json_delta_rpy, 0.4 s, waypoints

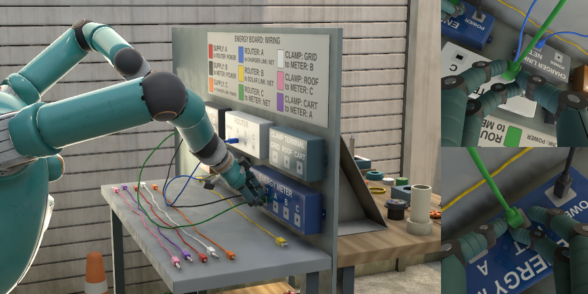R 653 -129 78, 69 22 -69, 20 86 47, 13, tips 0 -17 143, 12 23 147, -12 4 143. L 525 45 245, 67 1 -74, -30 92 -26, 0, tips 0 9 145, 12 -15 147, -12 3 142. Base. Camera 27 -1535 510, 34 92 -19, 94 -35 -1

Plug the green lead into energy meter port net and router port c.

{"right": {"position": {"x": -14.4, "y": 0.9, "z": 11.7}, "grip": 0.22, "thumb": {"thumb_x": 0.0, "thumb_y": -5.8, "thumb_z": 1.6}, "index": {"index_x": 0.0, "index_y": -1.2, "index_z": 0.0}, "middle": {"middle_x": 0.0, "middle_y": 20.7, "middle_z": 4.5}}, "left": {"position": {"x": 0.0, "y": 0.1, "z": -0.1}, "thumb": {"thumb_x": 0.0, "thumb_y": -12.6, "thumb_z": -5.5}, "index": {"index_x": 0.0, "index_y": 21.8, "index_z": -10.0}, "middle": {"middle_x": 0.0, "middle_y": 2.0, "middle_z": -1.1}}, "base": {"forward": -0.1, "left": 0.0, "turn_left": 0.0}}
